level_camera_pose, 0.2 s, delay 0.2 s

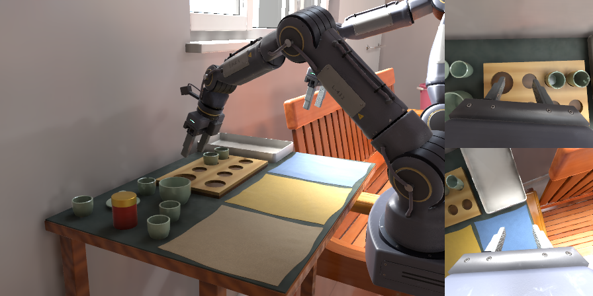R 291 228 1363, -19 97 17, 69 1 72, 58. L -80 324 1160, -34 91 25, 58 0 81, 59. Base. Camera 411, 0 27 96, 100 0 0
R573557591481597517569501572058 L480581540466591525558500581059 B500500500

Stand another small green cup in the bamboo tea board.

L466582522465591523555500583060
